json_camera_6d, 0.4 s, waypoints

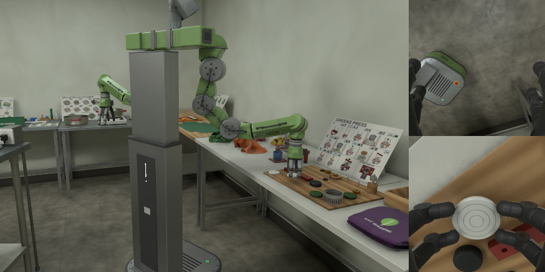R 424 189 1423, -1 98 21, 19 -21 96, 42, tips 18 -30 131, 18 28 131, -18 28 131, -18 -29 131. L -630 -97 1929, -1 98 22, 7 -21 97, 126, tips 18 74 147, 18 -74 147, -18 -74 147, -18 74 147. Base. Camera 530, 1 -98 -22
{"right": {"position": [0.424, 0.189, 1.423], "rotation": [-0.982, -0.046, 0.184, 0.190, -0.209, 0.959], "gripper": 0.042, "thumb": [0.018, -0.030, 0.131], "index": [0.018, 0.028, 0.131], "middle": [-0.018, 0.028, 0.131], "ring": [-0.018, -0.029, 0.131]}, "left": {"position": [-0.630, -0.097, 1.929], "rotation": [-0.997, -0.028, 0.071, 0.075, -0.214, 0.974], "gripper": 0.126, "thumb": [0.018, 0.074, 0.147], "index": [0.018, -0.074, 0.147], "middle": [-0.018, -0.074, 0.147], "ring": [-0.018, 0.074, 0.147]}, "base": [0.000, 0.000, 0.000]}

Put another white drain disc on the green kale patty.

{"right": {"position": [0.456, 0.093, 1.520], "rotation": [-0.972, 0.042, -0.232, -0.236, -0.213, 0.948], "gripper": 0.028, "thumb": [0.018, -0.025, 0.129], "index": [0.018, 0.021, 0.129], "middle": [-0.018, 0.020, 0.128], "ring": [-0.018, -0.023, 0.129]}, "left": {"position": [-0.630, -0.096, 1.930], "rotation": [-0.997, -0.028, 0.071, 0.075, -0.214, 0.974], "gripper": 0.126, "thumb": [0.018, 0.074, 0.147], "index": [0.018, -0.074, 0.147], "middle": [-0.018, -0.074, 0.147], "ring": [-0.018, 0.074, 0.147]}, "base": [0.000, 0.000, 0.000]}
